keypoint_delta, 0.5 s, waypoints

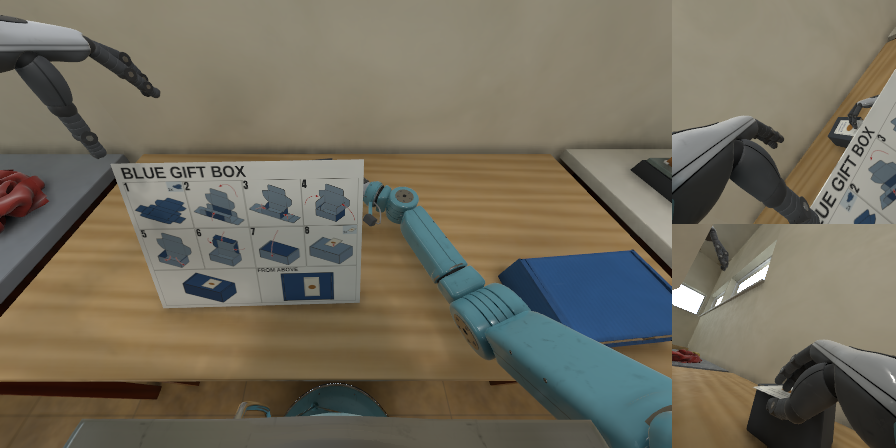R -46 421 462, -83 53 18, -31 -71 63, 21, tips 15 29 124, 21 65 125, 4 65 125. L -297 159 317, 8 97 25, -29 26 -92, 96, tips 15 12 123, 21 -106 124, 4 -107 125. Base. Head 0 52. Camera 1301, 0 78 62, 100 0 0

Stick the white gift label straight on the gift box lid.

R500492500495488510505511490t500507500i500489500m500490500 Lt500499500i500500500m500500501 B500500500
